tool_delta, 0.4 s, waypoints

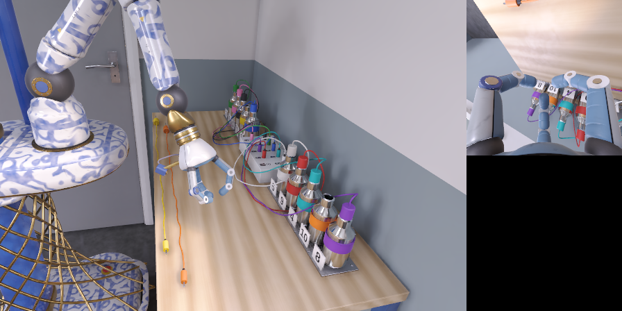R -19 427 579, 44 83 -35, 44 14 89, 27, tips 0 -22 133, 19 11 132, -19 10 132. Base. Camera 559, 3 47 88, 100 -6 0

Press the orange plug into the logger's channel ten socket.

R537425520523514460501t500500500i500500500m500500500 B500500500
